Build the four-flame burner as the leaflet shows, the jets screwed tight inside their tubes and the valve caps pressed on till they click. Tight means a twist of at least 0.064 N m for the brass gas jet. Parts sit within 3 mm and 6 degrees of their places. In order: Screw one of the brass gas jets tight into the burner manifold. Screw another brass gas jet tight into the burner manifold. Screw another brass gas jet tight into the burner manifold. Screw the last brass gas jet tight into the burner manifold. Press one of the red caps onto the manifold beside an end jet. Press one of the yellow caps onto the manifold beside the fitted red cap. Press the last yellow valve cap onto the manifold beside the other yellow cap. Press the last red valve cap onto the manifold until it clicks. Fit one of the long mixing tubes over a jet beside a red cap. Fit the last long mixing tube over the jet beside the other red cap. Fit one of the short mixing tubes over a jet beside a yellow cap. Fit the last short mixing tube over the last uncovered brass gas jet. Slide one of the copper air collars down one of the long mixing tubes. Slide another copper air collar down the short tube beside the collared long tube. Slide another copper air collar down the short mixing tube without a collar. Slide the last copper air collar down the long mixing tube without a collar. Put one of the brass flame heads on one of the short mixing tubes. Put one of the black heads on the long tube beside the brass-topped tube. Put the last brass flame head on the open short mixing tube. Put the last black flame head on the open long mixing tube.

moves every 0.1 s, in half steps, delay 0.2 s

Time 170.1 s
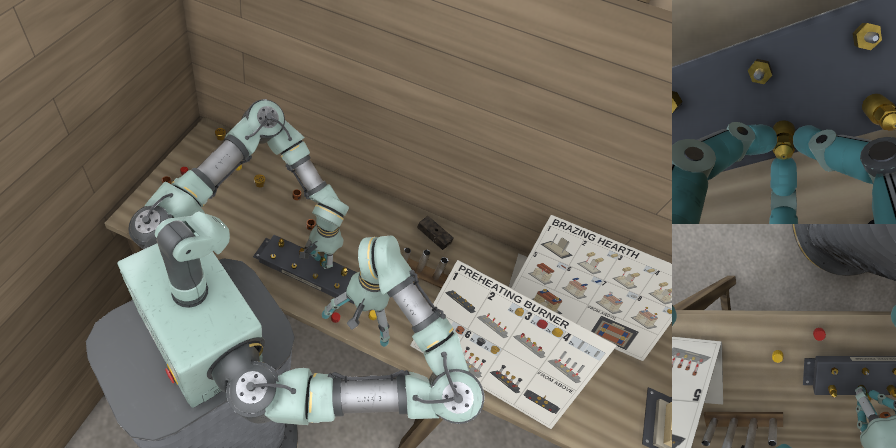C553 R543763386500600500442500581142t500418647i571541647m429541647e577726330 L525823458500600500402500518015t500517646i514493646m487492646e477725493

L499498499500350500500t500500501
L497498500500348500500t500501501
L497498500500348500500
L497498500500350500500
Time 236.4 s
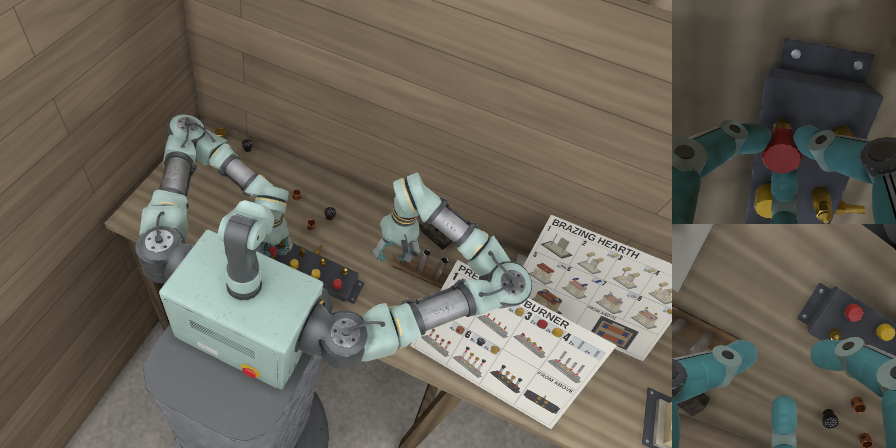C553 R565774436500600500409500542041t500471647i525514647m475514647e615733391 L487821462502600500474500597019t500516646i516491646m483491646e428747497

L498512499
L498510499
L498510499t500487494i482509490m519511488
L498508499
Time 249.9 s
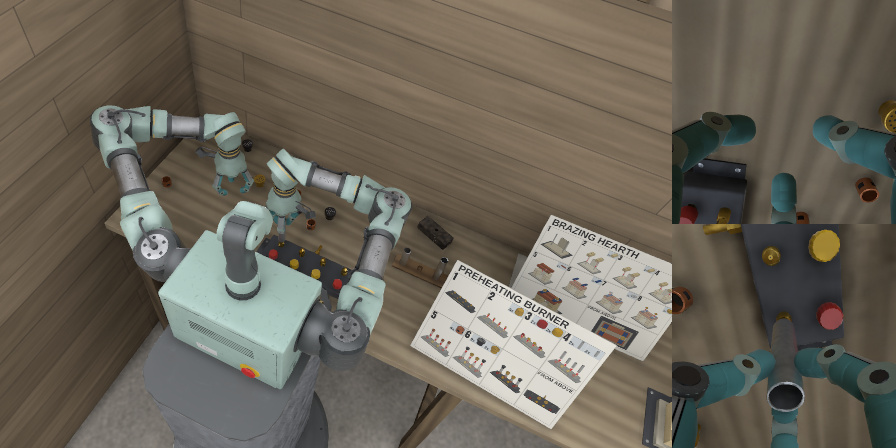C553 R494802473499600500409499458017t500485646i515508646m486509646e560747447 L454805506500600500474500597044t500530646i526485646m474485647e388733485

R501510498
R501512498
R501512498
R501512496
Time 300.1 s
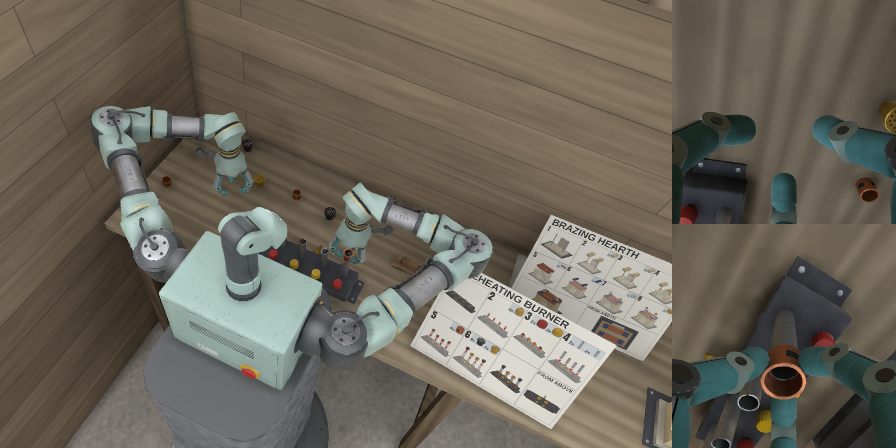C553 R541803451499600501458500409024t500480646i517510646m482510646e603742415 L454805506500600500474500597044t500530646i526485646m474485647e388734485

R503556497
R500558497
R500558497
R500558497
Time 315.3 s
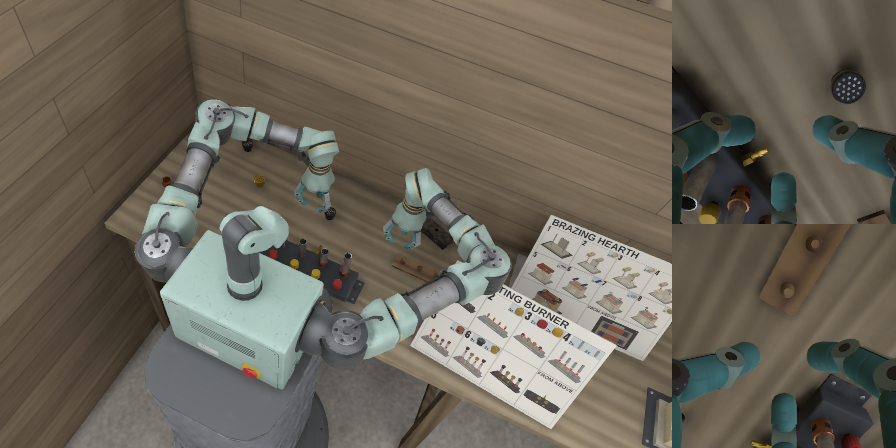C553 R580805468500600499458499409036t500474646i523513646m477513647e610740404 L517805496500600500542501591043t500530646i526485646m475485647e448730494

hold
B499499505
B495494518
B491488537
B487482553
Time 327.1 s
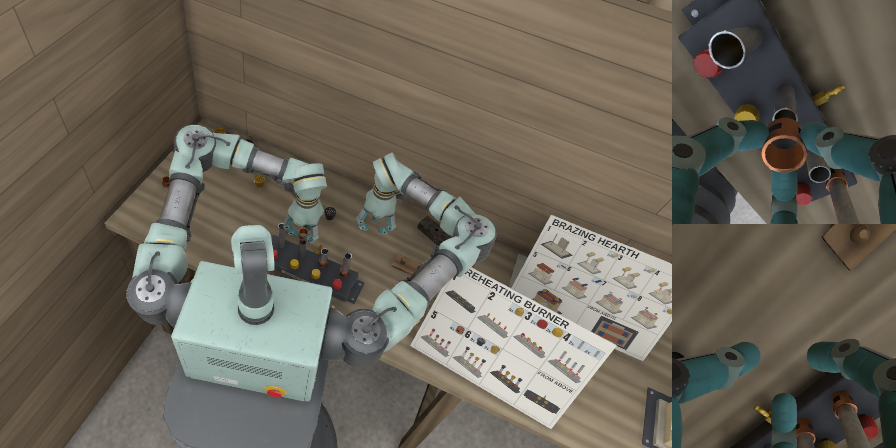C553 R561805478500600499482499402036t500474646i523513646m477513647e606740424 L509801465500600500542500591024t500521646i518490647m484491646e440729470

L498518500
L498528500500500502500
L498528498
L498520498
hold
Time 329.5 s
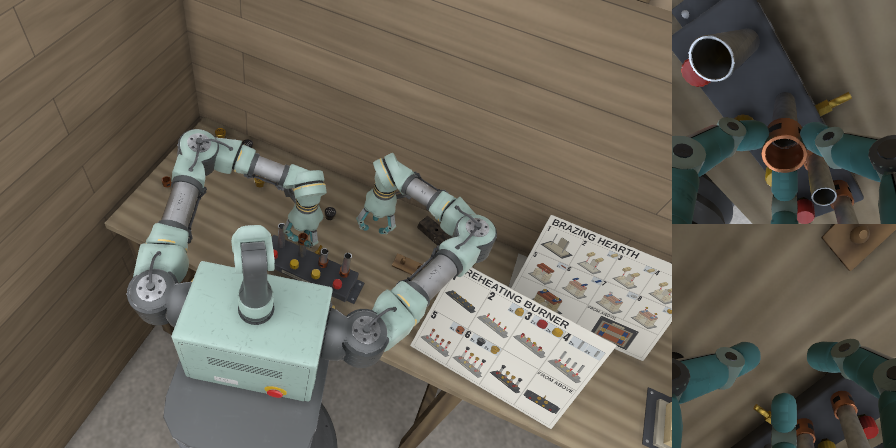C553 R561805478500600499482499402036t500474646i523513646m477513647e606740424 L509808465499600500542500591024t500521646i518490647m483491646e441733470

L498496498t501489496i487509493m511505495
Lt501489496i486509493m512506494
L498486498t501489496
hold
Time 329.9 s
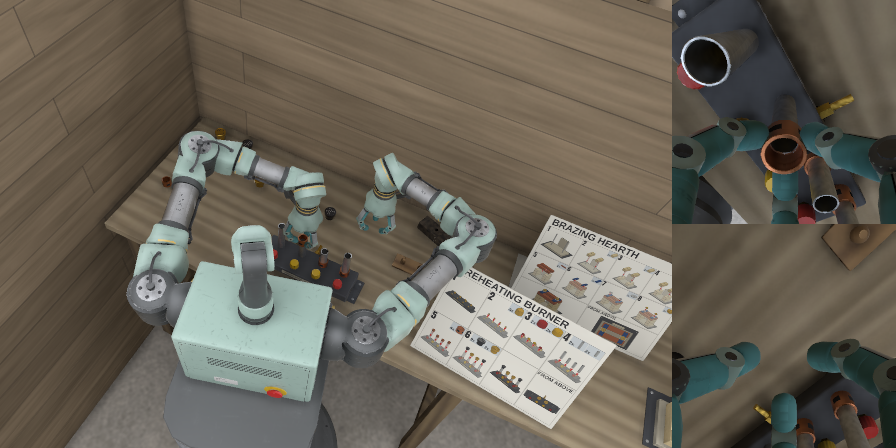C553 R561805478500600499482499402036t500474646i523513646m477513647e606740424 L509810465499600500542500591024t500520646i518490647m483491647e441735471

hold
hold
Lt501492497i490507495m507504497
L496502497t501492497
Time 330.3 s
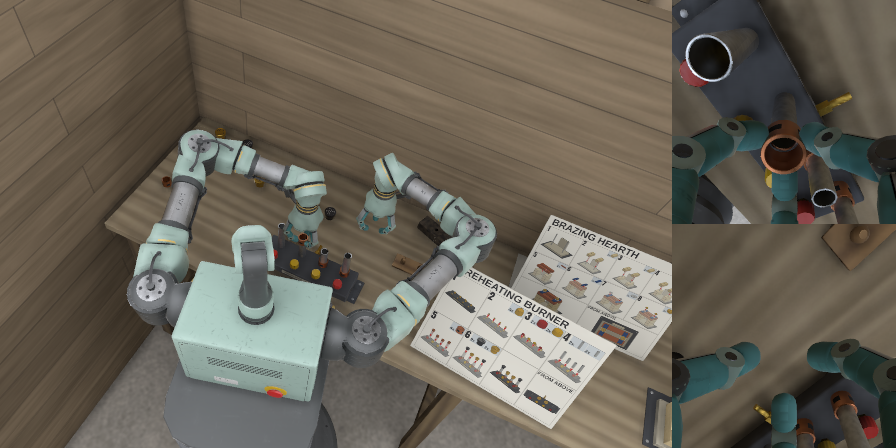C553 R561805478500600499482499402036t500474646i523513646m477513647e606740424 L509808465499600500542500591024t500520646i518490647m484491646e441734470

L496506497i489507495
L496508497t501492496
L498506498
hold
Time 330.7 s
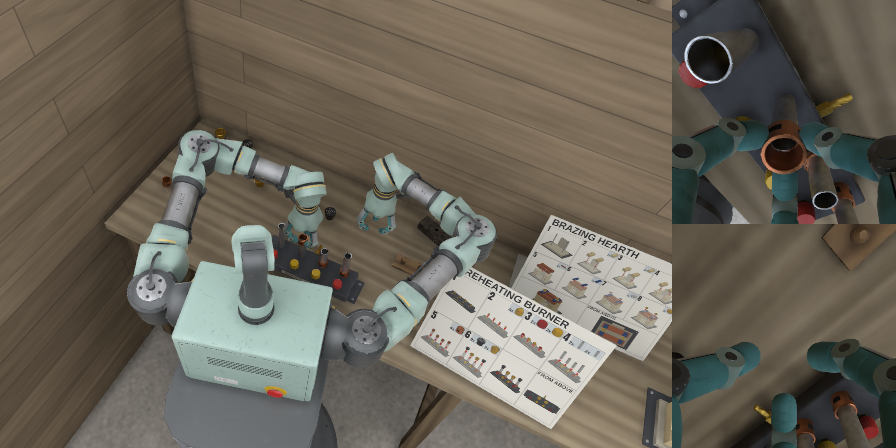C553 R561805478500600499482499402036t500474646i523513646m477513647e606740424 L509809465499600500542500591024t500520647i518490647m483491647e441734470

L498500498
hold
hold
L496512497
L496526497
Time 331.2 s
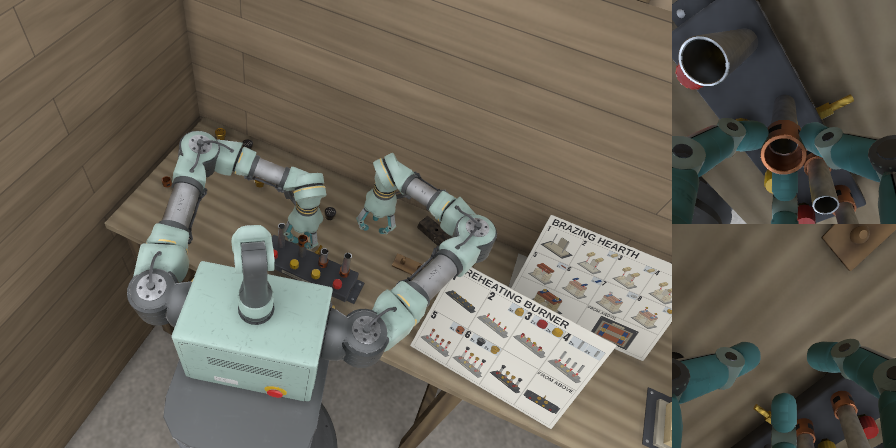C553 R561805478500600499482499402036t500474646i523513646m477513647e606740424 L509810465499600500542500591024t500520646i518490647m483491647e441735471

L496540497
L498546498t501492497i489508494m508503496
L498550498
L498550498
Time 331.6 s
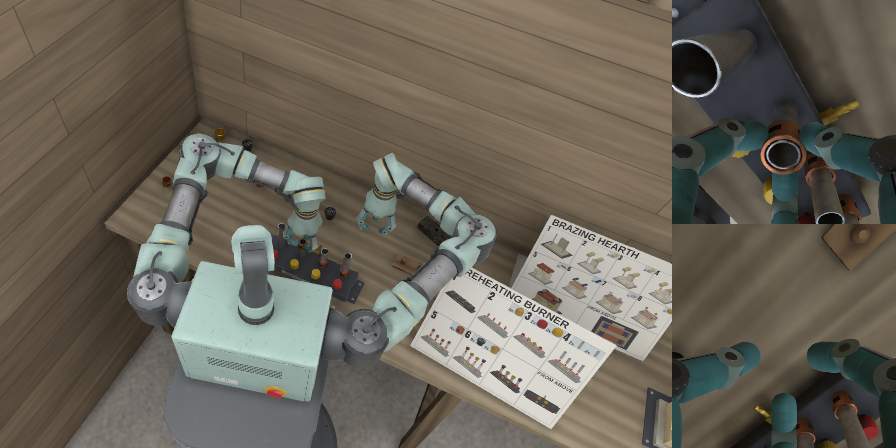C553 R561805478500600499482499402036t500474646i523513646m477513647e606740424 L509814465499600500542501591024t500520646i518490647m483491647e441737471

L498544498
L498536498
L496522497t501492497i488508494m509504496
L496510497t501491497
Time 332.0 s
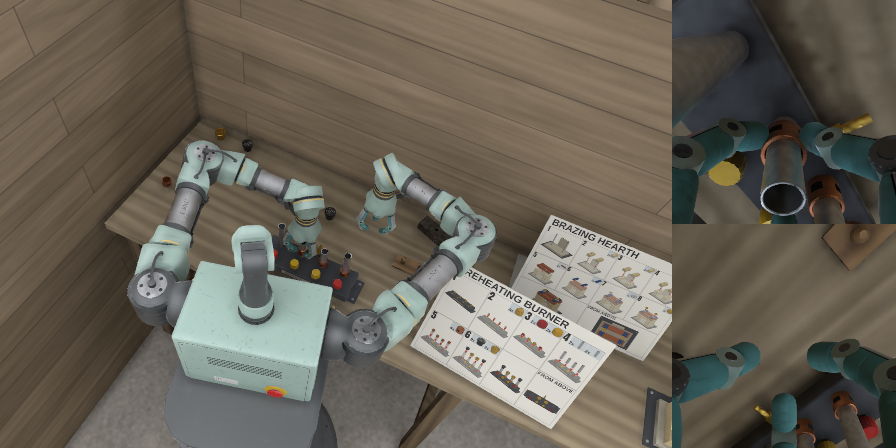C553 R561805478500600499482499402036t500474646i523513646m477513647e606740424 L509822465499600500542501591024t500520646i518490646m483491647e442743471

Lt501491497m510505496
hold
Lt501491496m510505495
Lt501491496i487509494m511505495
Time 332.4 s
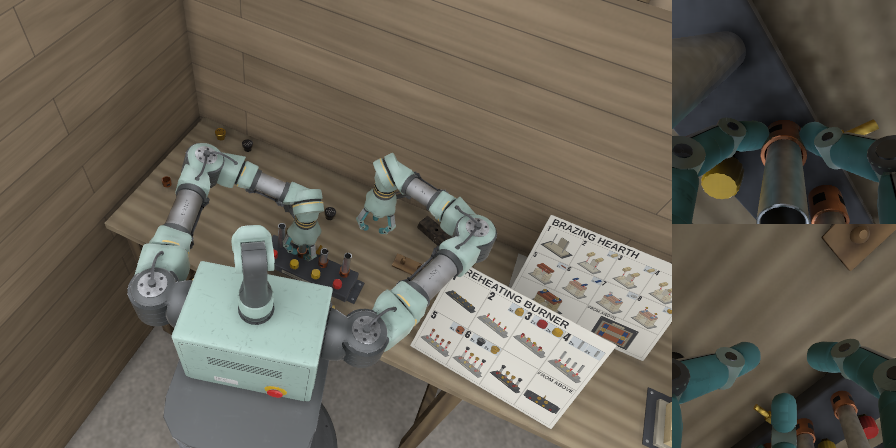C553 R561805478500600499482499402036t500474646i523513646m477513647e606740424 L509825465499600500542500591024t500520646i518490646m483491647e443745471

Lt500495498i493504497m505503497
Lt500500501i499500500m500500501
Lt500502500i501499500m499499500
Lt500503500i502499500m498499500
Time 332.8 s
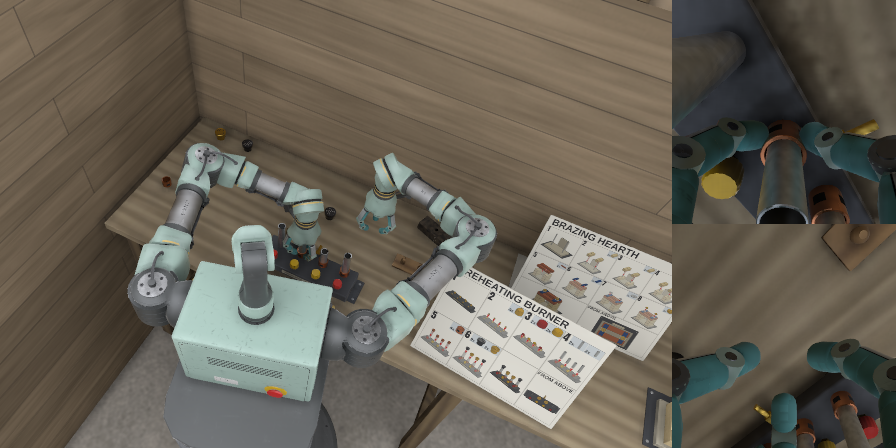C553 R561805478500600499482499402036t500474646i523513646m477513647e606740424 L509825465499600500542500591024t500521646i518490647m483490647e443745471

Lt500504499i504498499m497498499
L498496500t500504500i504498500m495497500
hold
Lm498498500
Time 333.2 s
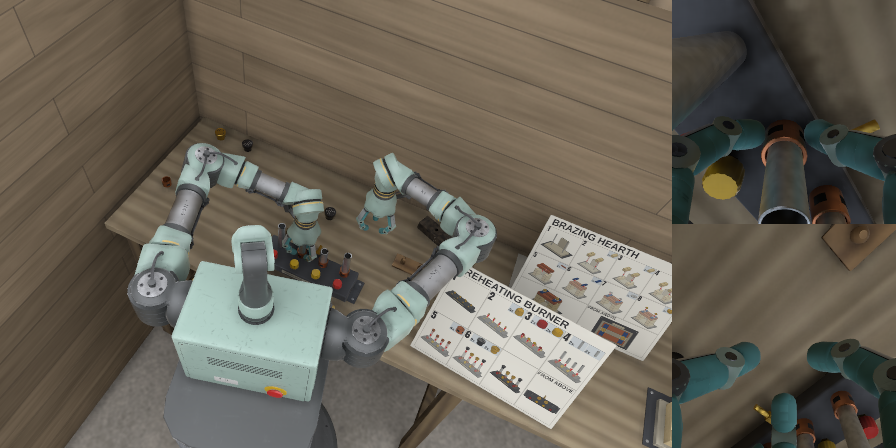C553 R561805478500600499482499402036t500474646i523513646m477513647e606740424 L509825465499600500542500591031t500525646i521488646m480489647e443745471

hold
hold
L498478498
L498454498
L498418498
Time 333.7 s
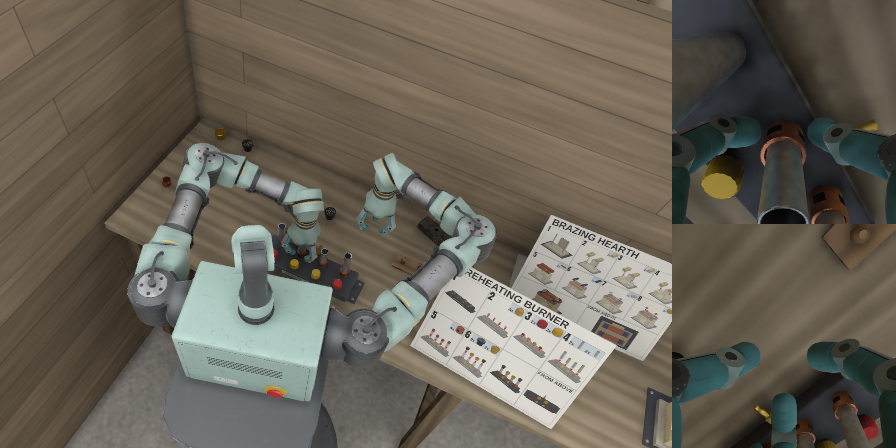C553 R561805478500600499482499402036t500474646i523513646m477513647e606740424 L509825465499600500542500591037t500526647i523487647m477486647e443745471

L494394499500498500500t500504500i503498500m497499500
L481384507502490500500
L462390518502480500500
L431412537502470500500i501499500
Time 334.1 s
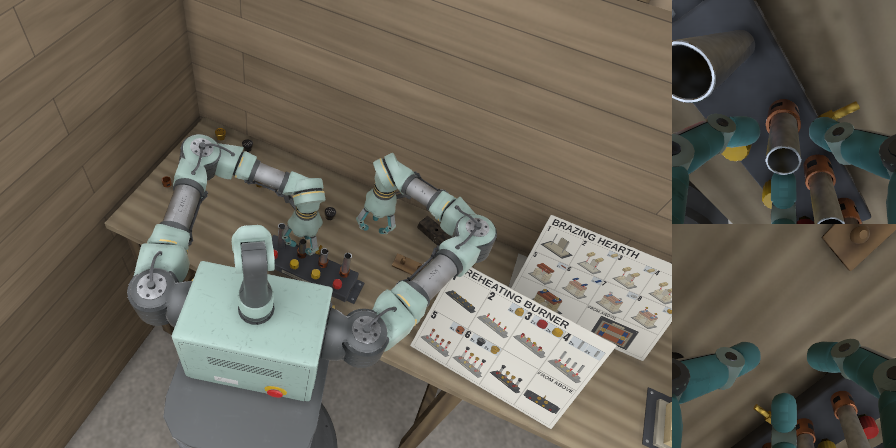C553 R561805478500600499482499402036t500474646i523513646m477513647e606740424 L509812465499600500541500591040t500529647i524487647m476486647e442738471

L406434553504464499500
L386454563504462499500
L379470566504462501500
L376480570504460501500
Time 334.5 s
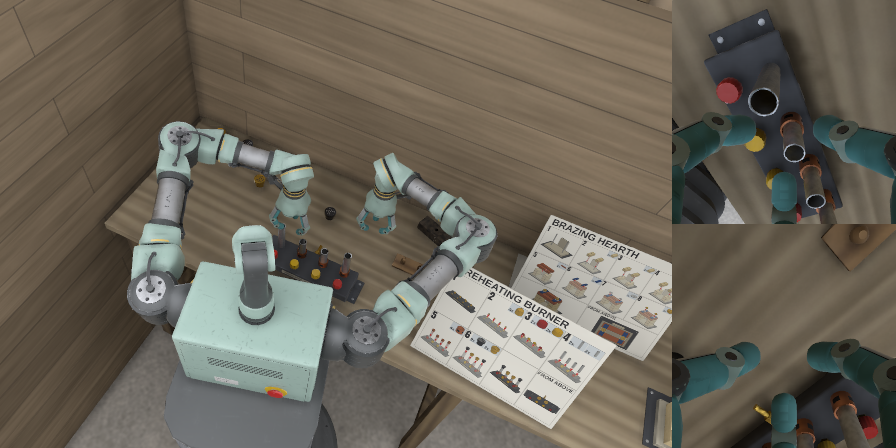C553 R561805478500600499482499402036t500474646i523513646m477513647e606740424 L500799471499600502528499596043t500530647i526485647m474485647e431728470

L377488568504460501500
L376494570506460499500
L377500568504460499500
L376504570504460499500
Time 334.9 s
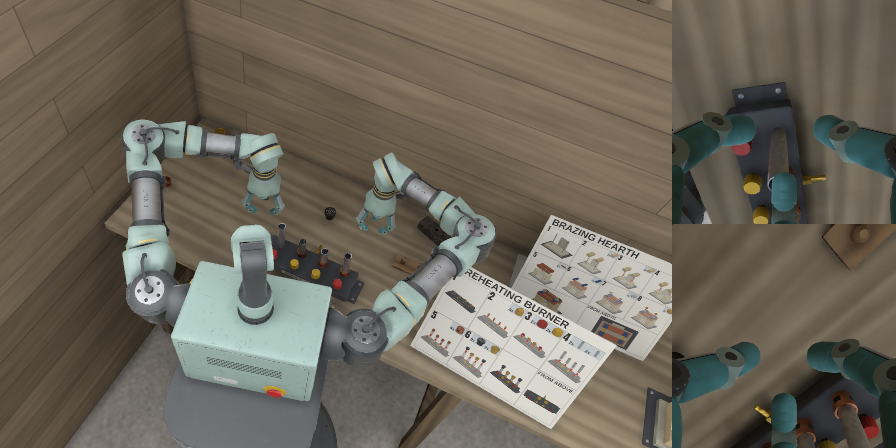C553 R561805478500600499482499402036t500474646i523513646m477513647e606740424 L477795484499600504502496600044t500530647i526485647m474485647e412725467

L376506570504460499500
L376510570506462501500
L379514568506462499500
L379518568506460499500
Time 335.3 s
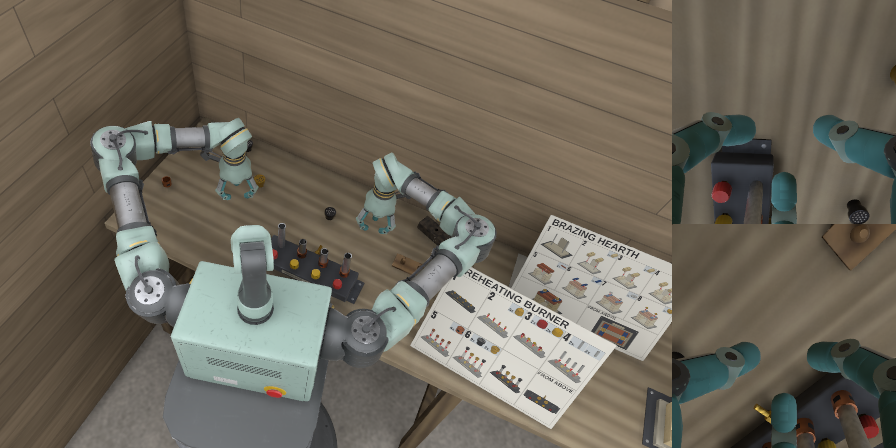C553 R560805478500600499482499402036t500474646i523513646m477513647e606740424 L457796496499600506479494598044t500530647i526485647m474485647e396727462

L379522568506460499500
L381526569504460499500
L381530567504462499500
L383534565505460497500
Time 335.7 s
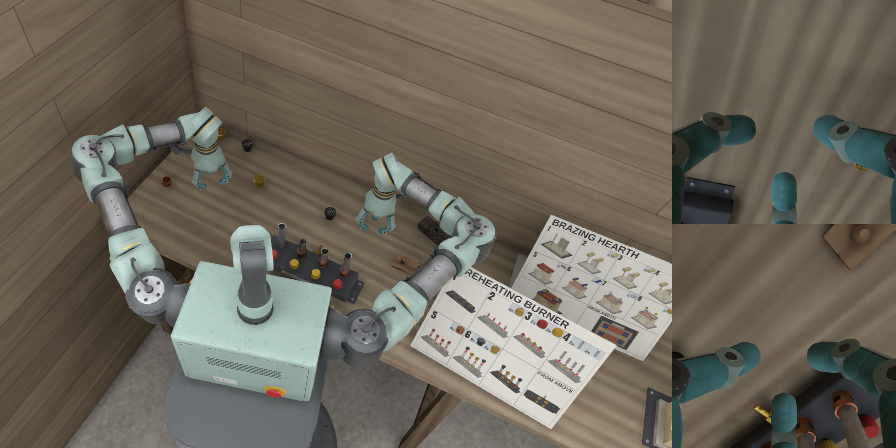C553 R560805478500600499482499402036t500474646i523513646m477513647e606740424 L436799508498600509457491590044t500530647i526485647m474485647e386731457

L383538565507460497500
L387546564507460497500
L390554562507462497500
L401566556507462497500
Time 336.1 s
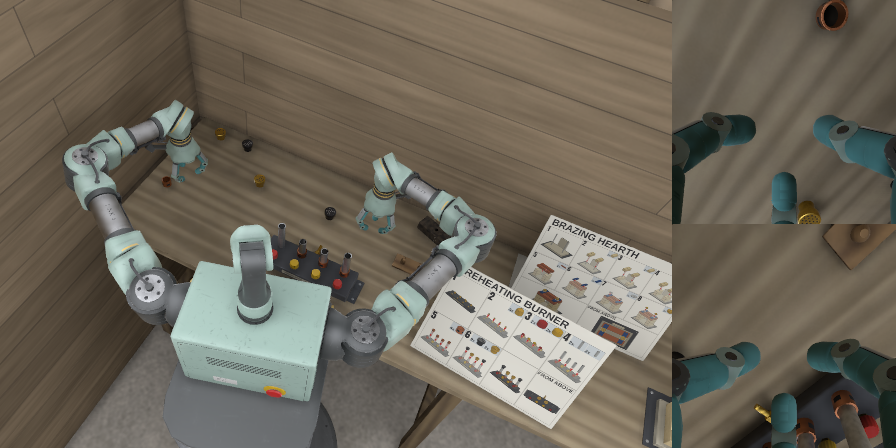C553 R560805478500600499482499402036t500474646i523513646m477513647e606740424 L417806520498599510438491578044t500530647i526485647m474485647e380736454

L413572548507464497500
L442570533506470499500
L466558519504478499500
L487536506
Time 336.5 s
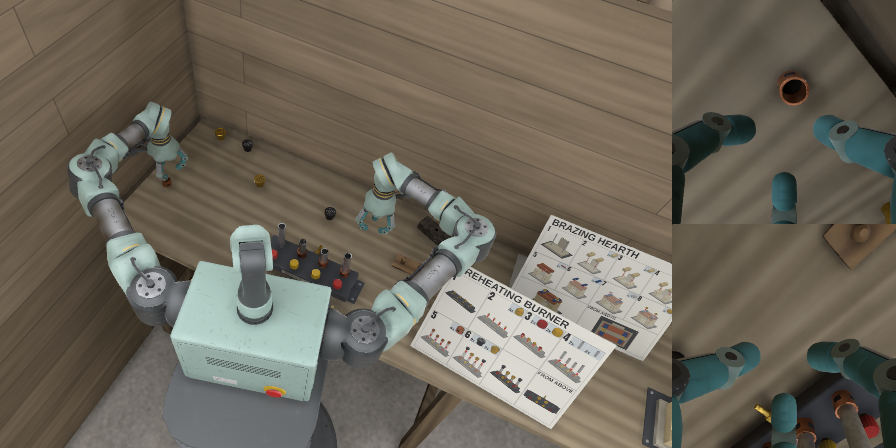C553 R560805478500600499482499402036t500474646i523513646m477513647e606740424 L400817530497599512422490562044t500530647i526485647m474485647e380744455

hold
hold
hold
hold
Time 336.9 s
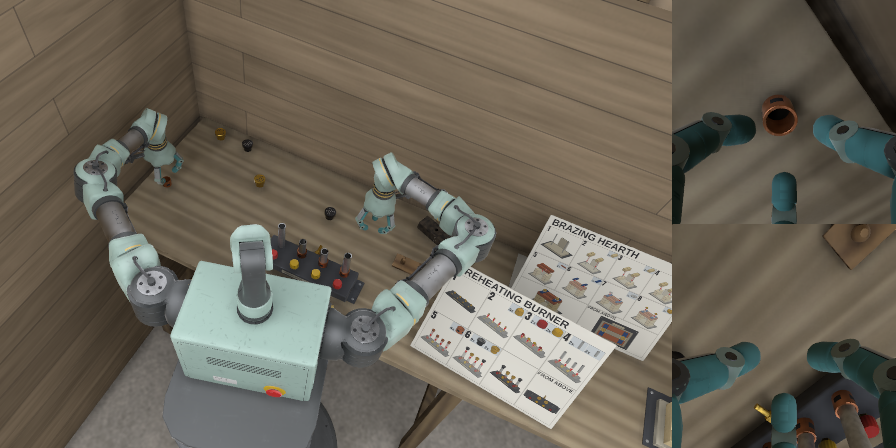C553 R560805478500600499482499402036t500474646i523513646m477513647e606740424 L397824531497599513418490556044t500530647i526485647m474485647e382749456

hold
L505496497
hold
L505494495
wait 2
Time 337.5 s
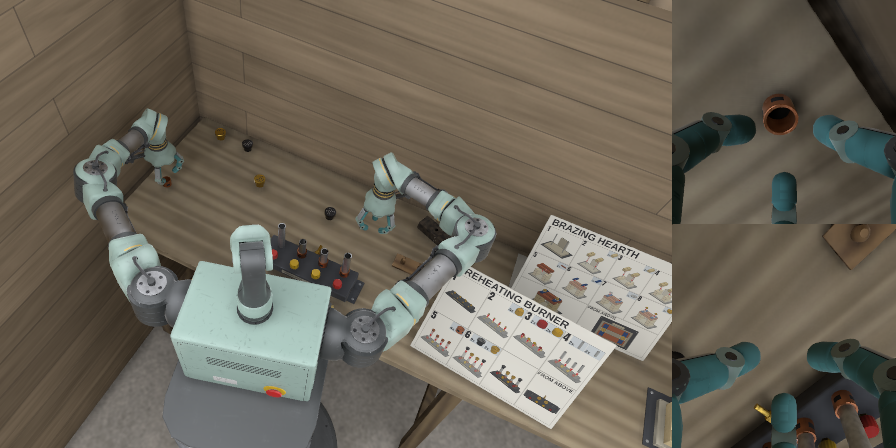C553 R560805478500600499482499402036t500474646i523513646m477513647e606740424 L397824531497599514418490556044t500530647i526485647m474485647e382749456

hold
L500500498502482498500t500497500i498501500m502501500
L500504498503462494500t500497499i496502498m505503498
L500508498503440492500t500498500i498501500m502501500
L498510498502428490500
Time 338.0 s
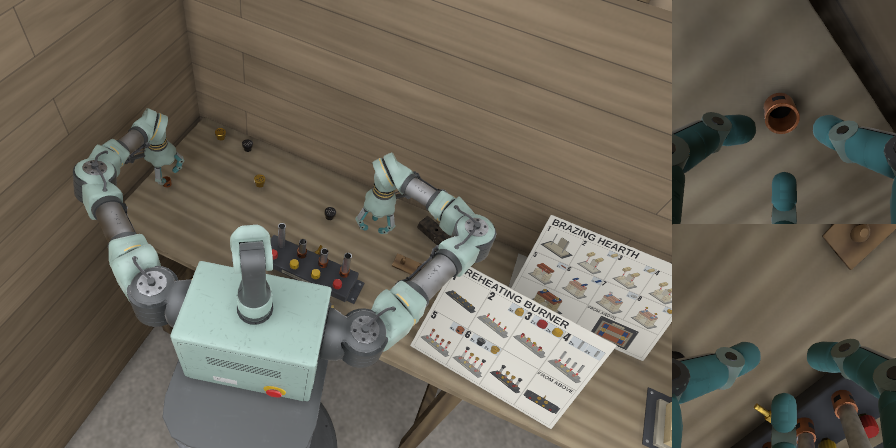C553 R560805478500600499482499402036t500474646i523513646m477513647e606740424 L397823531497599514418490556043t500530647i526485647m474485647e382749456

L498510498502422490500
L498512498502420488500
L498512498504418489500
L498512498504418489500
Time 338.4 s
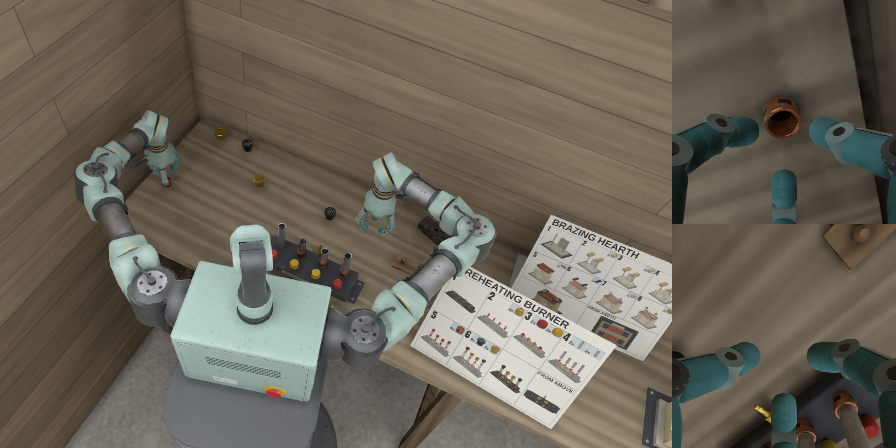C553 R560805478500600499482499402036t500474646i523513646m477513647e606740424 L397825531496599514402494520039t500528647i524486647m477487647e382751456

L498510498504418490500e514512511
L498510498502420490500e517508509
L500510498502420490500
L502512498504424489500
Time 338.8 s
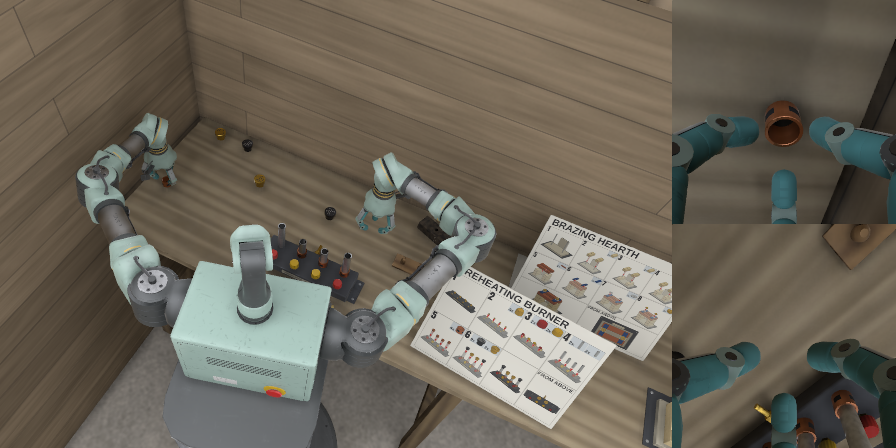C553 R560805478500600499482499402036t500474646i523513646m477513647e606740424 L396828531496599514404500473039t500528647i524486647m476487647e382753456

L503522496503444492500
L501528496t500496500i496502500m504502500
L501524496t500495500m505503500
Lt500495500i495503500m505503500
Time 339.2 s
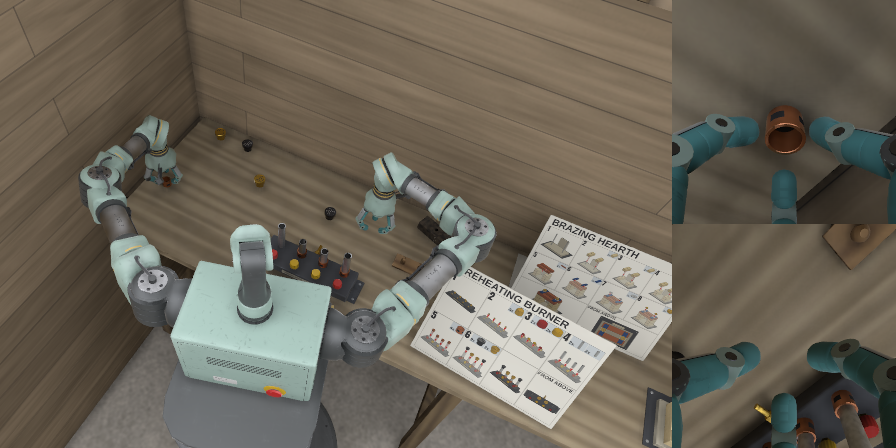C553 R560805478500600499482499402036t500474646i523513646m477513647e606740424 L396831532496599513424506435039t500528647i524486647m476487647e383755456

L503502496500500500500t500495500i495503500m505503500
Lt500495500i495503500m505503500
Lt500500499i495503500m501501500
Lt500497498i496502498m505503497
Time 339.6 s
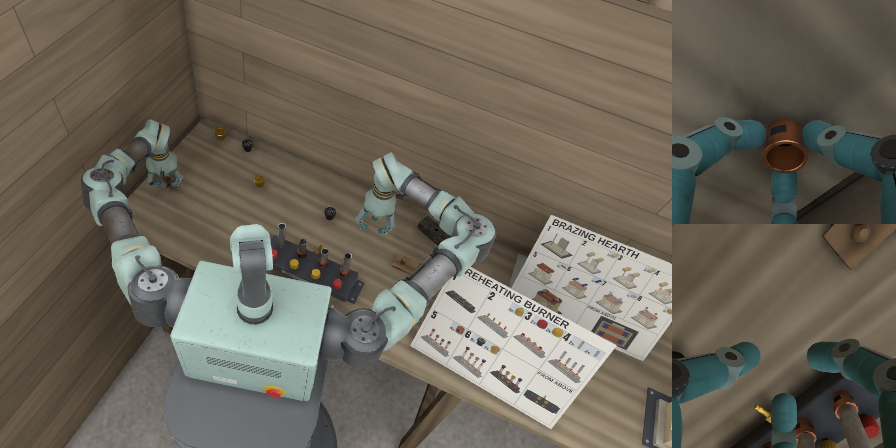C553 R560805478500600499482499402036t500474646i523513646m477513647e606740424 L396834532496599513427506432027t500522647i519489647m482489647e384757457

Lt500493497i492505495m510506494
Lt500491497i491505494m512506494
Lm510505495
hold
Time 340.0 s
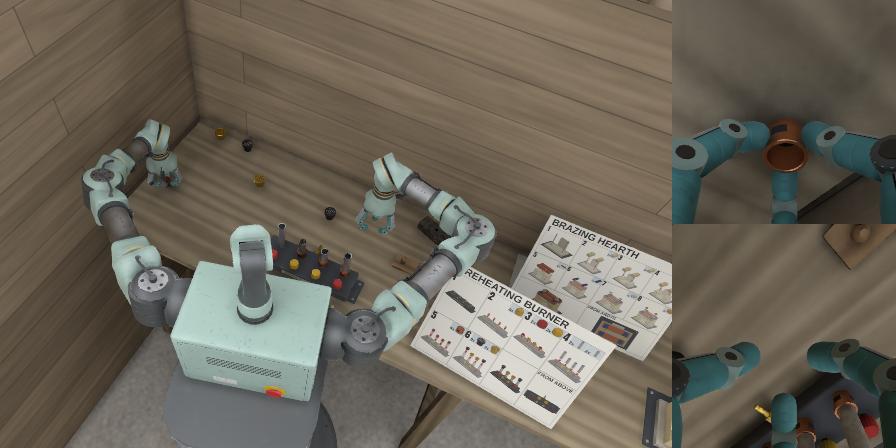C553 R560805478500600499482499402036t500474646i523513646m477513647e606740424 L397834532496599513427506432025t500522646i517490647m482490647e384757457

Lm509506496
hold
hold
L501476496
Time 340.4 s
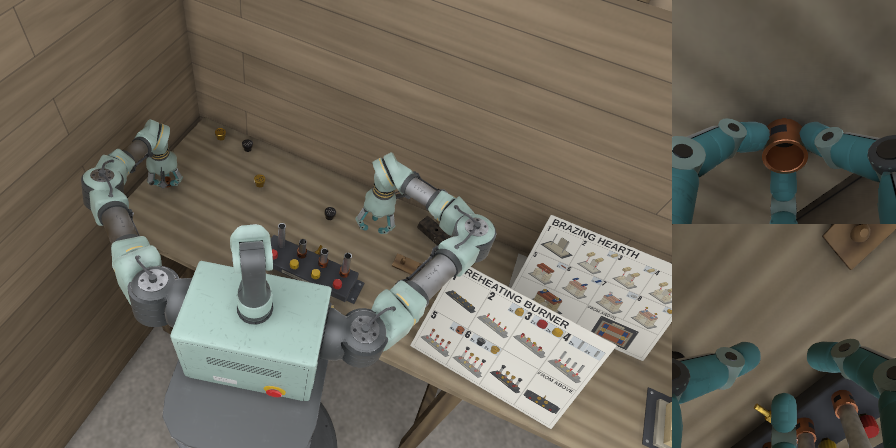C553 R560805478500600499482499402036t500474646i523513646m477513647e606740424 L397834532496599513427506432023t500520646i517491646m484490646e384757457

L505454495500504500500
L523424484500512500500
L548410468498522500500
L573406452498528500500
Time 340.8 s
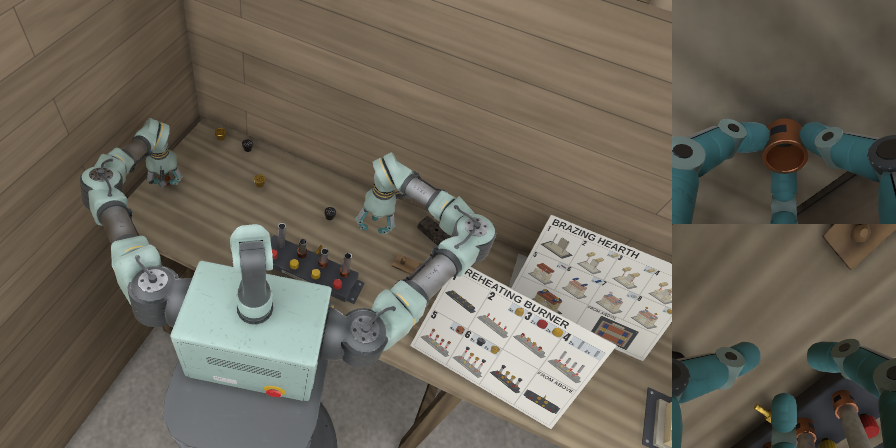C553 R560805479500600499482499402036t500474646i523513646m477513647e606740424 L397832532496599513427506432023t500520646i517490646m483490647e383755456

L592414439498532500500t500492497i490505496m510507495
L603426433498534500500t500491496i489506495m512508494
L612436430498534500500t500490495i488507494m513509493
L614442428498534500500t500489496i487508494m514509493
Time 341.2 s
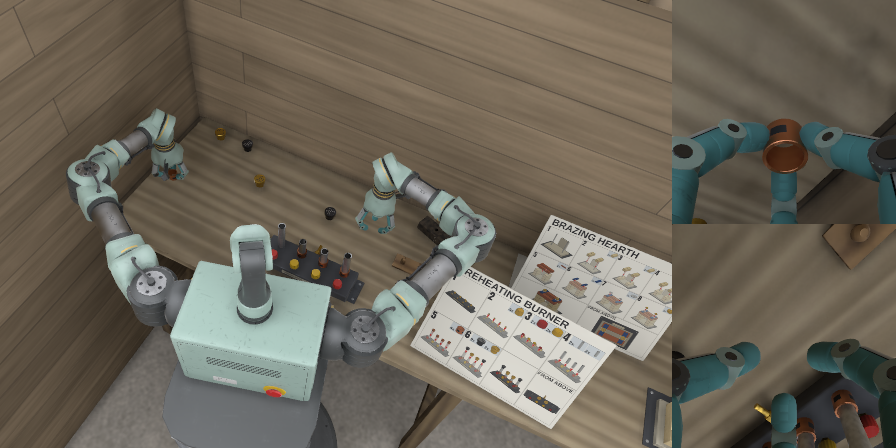C553 R560805478500600499482499402036t500474646i523513646m477513647e606740424 L407817526498599513418506443023t500520646i517490646m483490647e379747454

L616446427498534500500t500489496
L616450427498534500500
L617454425498534500500t500489495
L617456425498534500500
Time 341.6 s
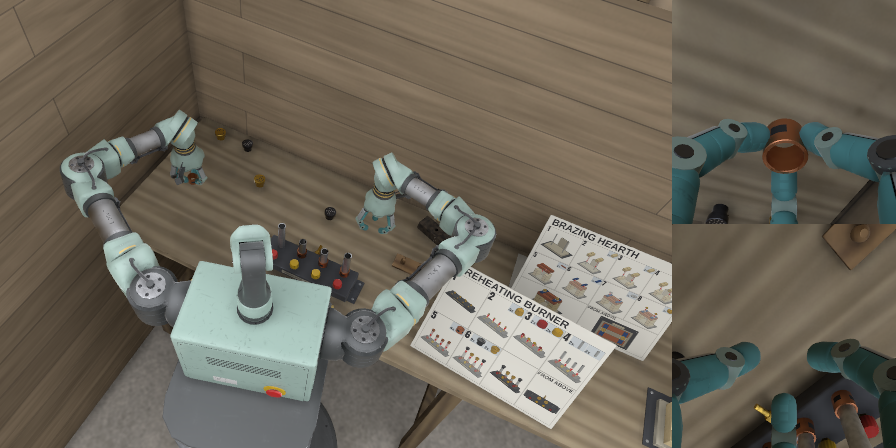C553 R560805478500600499482499402036t500474646i523513646m477513647e606740424 L425807514501599513408506460023t500520646i517491646m484491646e378741453

L617460425498534500500e550470529
L618462425500532498500
L619464425500534498500
L619466423500534498500
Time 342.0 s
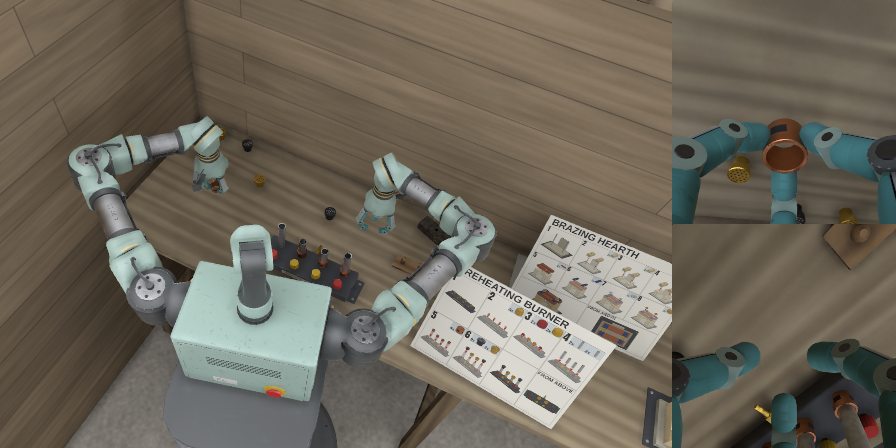C553 R560805478500600499482499402036t500474646i523513646m477513647e606740424 L445800502503599512402505479023t500520646i517491646m484491646e384737457

L619468423500534500500
L621472423500534500500
L619476423500532500500
L616482427500532498500
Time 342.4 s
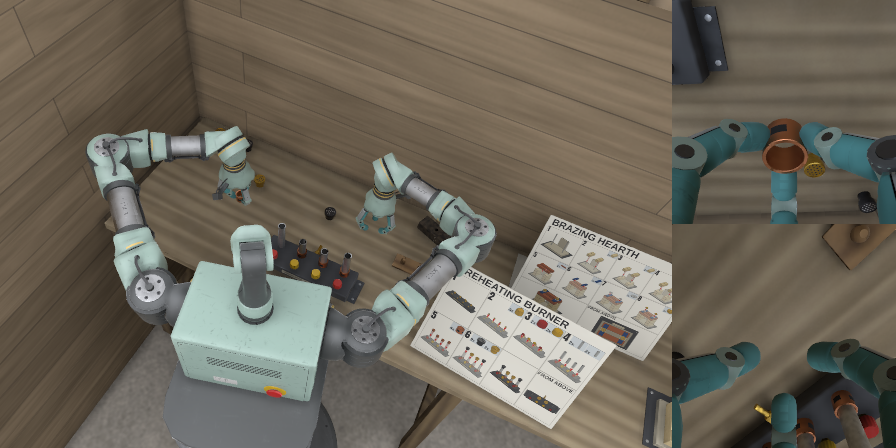C553 R560805478500600499482499402036t500474646i523513646m477513647e606740424 L465795490506599512400506499023t500520646i517491646m484491646e394733462

L610490430500530498500
L587500444500526498500
L562508458500520498500
L532510477
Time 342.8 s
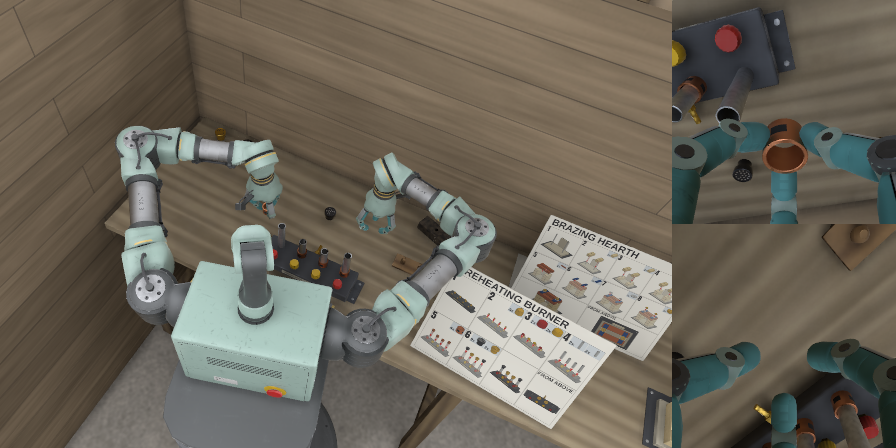C553 R561805478500600499482499402036t500474646i523513646m477513647e606740424 L485792478508599511402506517023t500520646i517491646m484491646e410731467

L512506488
hold
hold
hold
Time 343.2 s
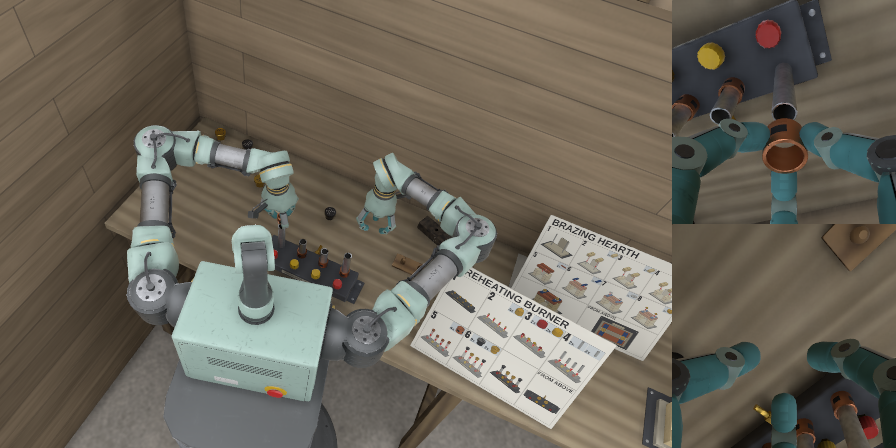C553 R561805478500600499482499402036t500474646i523513646m477513647e606740424 L493794472509599510404506526023t500520646i517491646m484491646e418732469

Lm512509493
hold
hold
L496498499
hold
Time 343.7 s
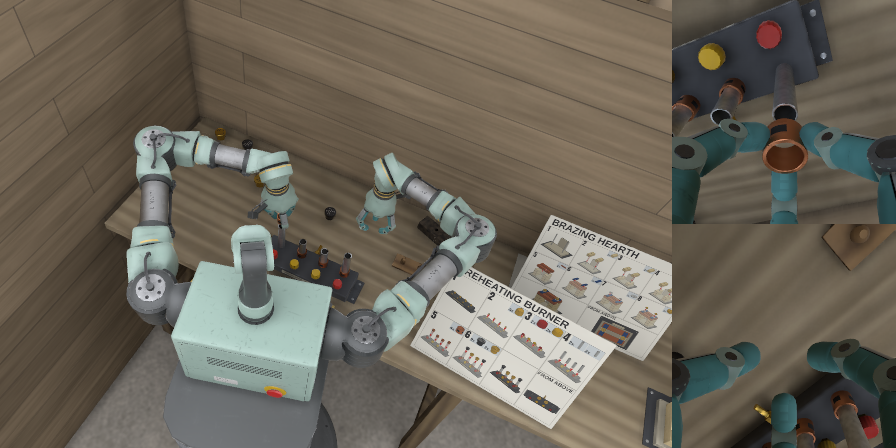C553 R561805478500600499482499402036t500474646i523513646m477513647e606740424 L493794472509599510404506526023t500520646i517491646m483491646e418732469

hold
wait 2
L498508498497500504500
L498518498497500506500
L499528496497500506500
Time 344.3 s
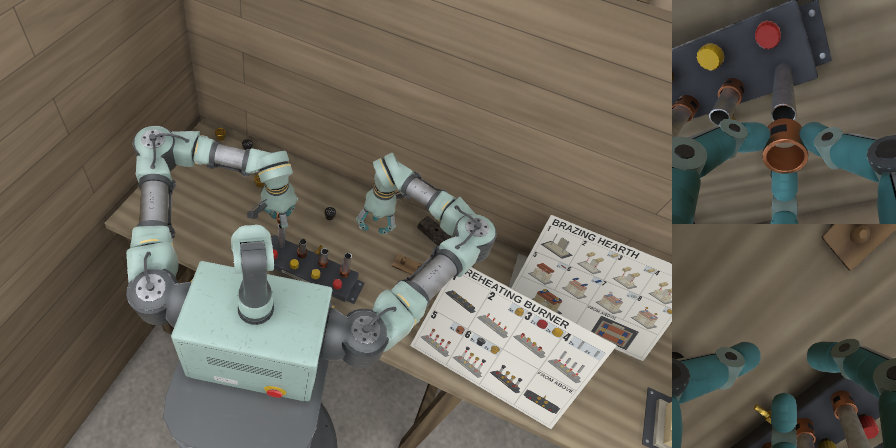C553 R561805478500600499482499402036t500474646i523513646m477513647e606740424 L493794473509599510404506526023t500520646i517491646m483491646e417732469

L500528498
L500520498
L498510498
hold
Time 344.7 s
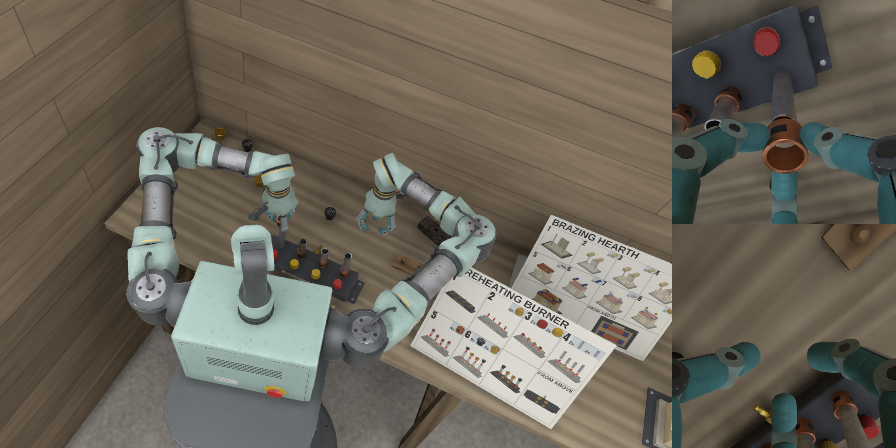C553 R561805478500600499482499402036t500474646i523513646m477513647e606740424 L493798472507599509403504525023t500520646i517491646m483491646e419734470

hold
hold
hold
L498500498
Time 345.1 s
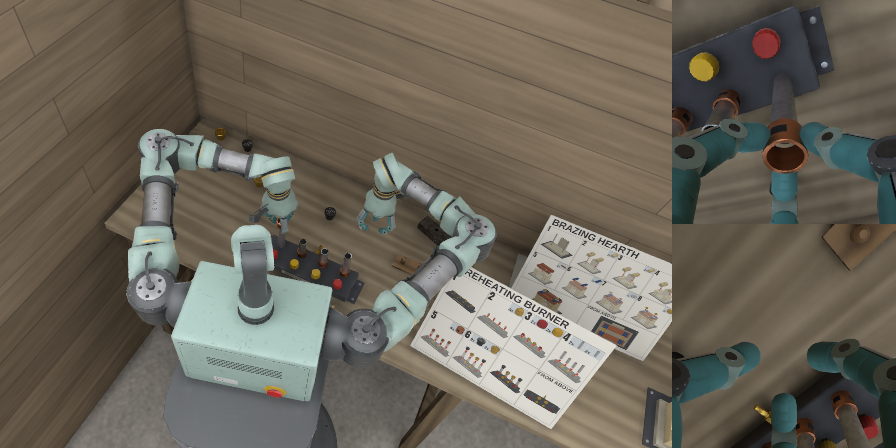C553 R561805478500600499482499402036t500474646i523513646m477513647e606740424 L493800472507599509403504525023t500520646i517491646m483491646e419735470

L498502498
L498506498
L498508498
L498512498
L498512498
L498512498i487507493m511508495
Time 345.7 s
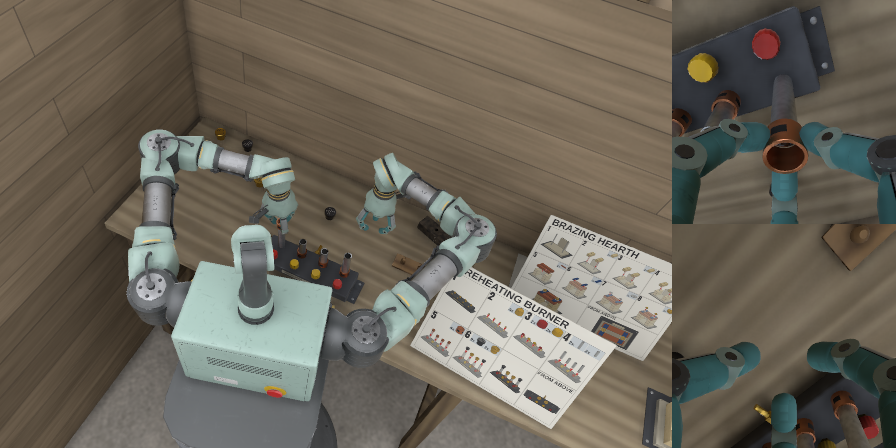C553 R561805478500600499482499402036t500474646i523513646m477513647e606740424 L493801472507599509403504525023t500520646i517491646m484491646e419736470

L498498500500500500500
hold
hold
Lt500488495i488508494m514507494
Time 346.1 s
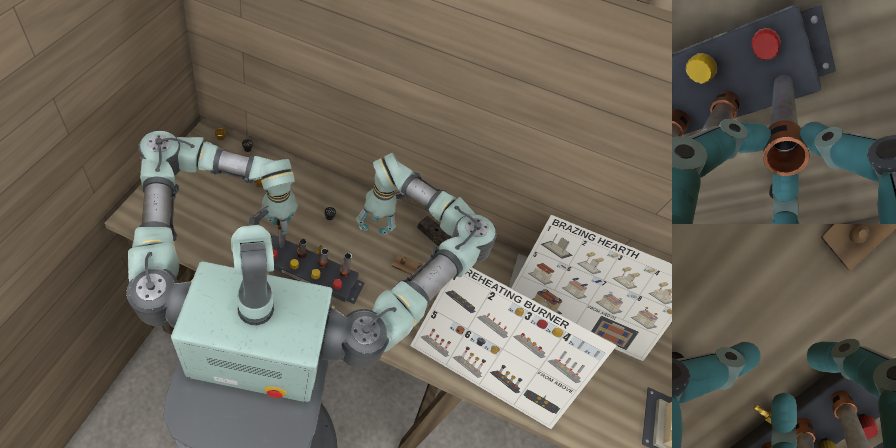C553 R561805478500600499482499402036t500474646i523513646m477513647e606740424 L493802472507599509403504525023t500520646i516491646m483492646e419737470

hold
L499496496
hold
L498498498t500491496i490507495m511507494
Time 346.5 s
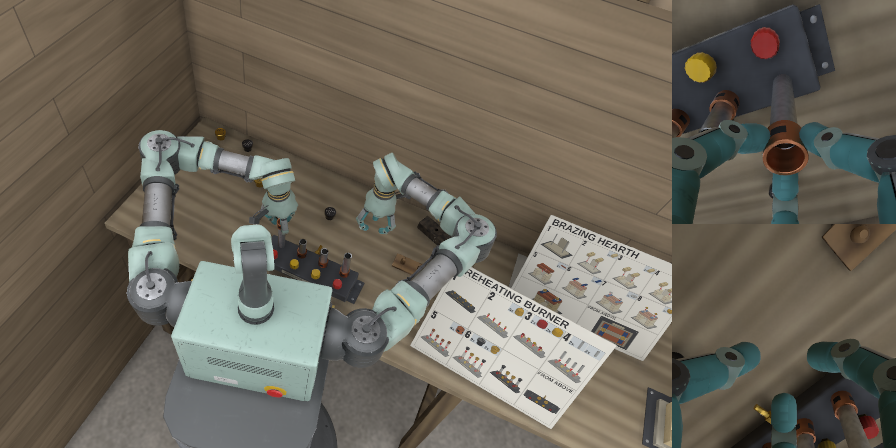C553 R561805478500600499482499402036t500474646i523513646m477513647e606740424 L493801473507599509403504525023t500520646i516490646m483491647e419736470

L498502498t500492497i492506496m509506496
L498504498
L496506497
hold
hold
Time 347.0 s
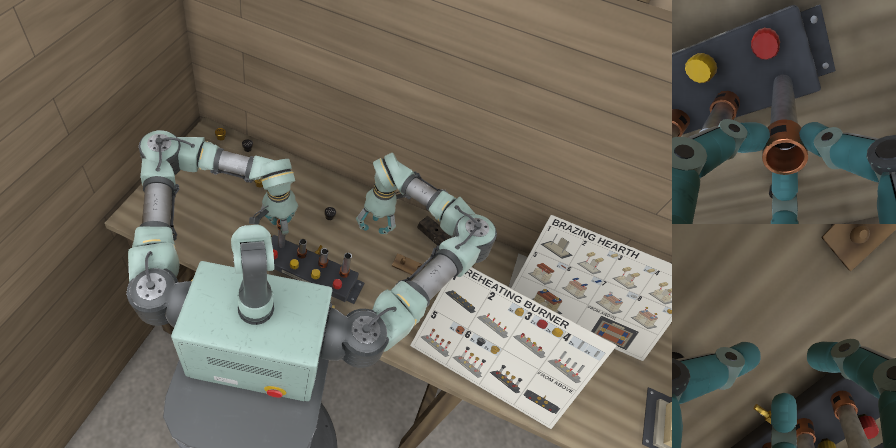C553 R561805478500600499482499402036t500474646i523513646m477513647e606740424 L493802473507599509403504525023t500520646i517490646m483491647e419736470

L498498498
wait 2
L498514498
L498532498
L498548498498498500500
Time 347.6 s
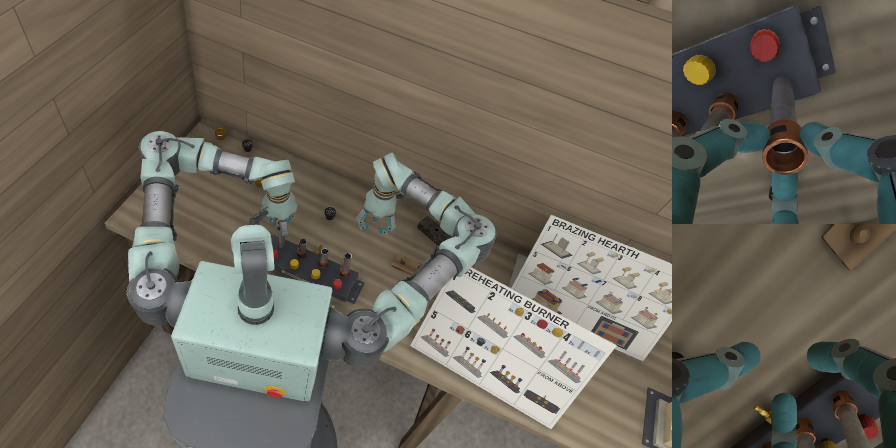C553 R561805478500600499482499402036t500474646i523513646m477513647e606740424 L493802472507599509403504525023t500520646i517490646m483491647e419737470

L498554498
L498556498500496500500
L498558498
L498558498m510505495
